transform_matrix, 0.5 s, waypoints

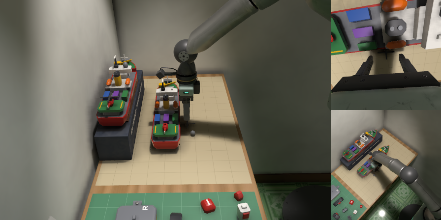R 644 -21 67, 0 0 -100, -5 -100 0, 71. Camera 660 850 649, 6 -83 -55, -100 -3 -6
matrix: 0.999 -0.046 -0.002 0.644 -0.046 -0.999 0.003 -0.021 -0.002 -0.003 -1.000 0.067; gripper: 0.071

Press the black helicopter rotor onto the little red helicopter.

matrix: 0.999 -0.052 0.003 0.643 -0.052 -0.999 -0.003 -0.020 0.003 0.003 -1.000 0.025; gripper: 0.064
